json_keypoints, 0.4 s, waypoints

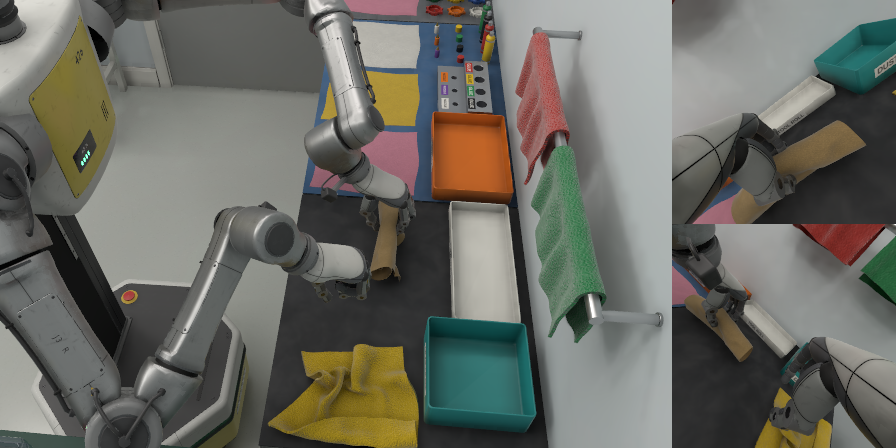R 573 -170 142, 5 1 -100, 97 23 5, 24, tips 14 23 134, 16 78 135, 7 47 81, -11 43 71. L 645 42 70, 2 0 -100, -100 2 -2, 22, tips 16 -34 133, 24 -72 135, 6 -73 135, -11 -73 131. Base. Camera 608 -766 1036, -5 64 -77, 100 7 0
{"right": {"points": [567.2, -171.4, 262.1, 551.7, -175.3, 141.1, 594.1, -165.0, 143.3], "thumb": [14.0, 22.9, 133.9], "index": [16.4, 78.3, 135.2], "middle": [7.1, 47.3, 80.8], "ring": [-10.8, 43.3, 71.3]}, "left": {"points": [642.4, 41.4, 189.7, 623.8, 42.0, 69.3, 665.8, 41.2, 70.1], "thumb": [16.0, -34.0, 132.7], "index": [24.3, -71.8, 135.5], "middle": [6.5, -72.8, 135.5], "ring": [-11.1, -73.4, 130.6]}, "base": [0.0, 0.0, 0.000]}

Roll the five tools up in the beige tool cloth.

{"right": {"points": [567.1, -171.5, 262.0, 551.8, -175.3, 141.1, 593.9, -165.1, 143.2], "thumb": [14.2, 22.7, 133.9], "index": [16.3, 78.3, 135.2], "middle": [7.0, 47.2, 80.8], "ring": [-10.8, 43.7, 70.8]}, "left": {"points": [642.2, 41.4, 189.6, 630.9, 41.9, 69.3, 658.2, 41.4, 69.9], "thumb": [17.0, -51.0, 127.7], "index": [23.3, -58.8, 131.4], "middle": [6.5, -64.8, 132.5], "ring": [-11.1, -72.4, 130.6]}, "base": [0.0, -0.1, 0.000]}
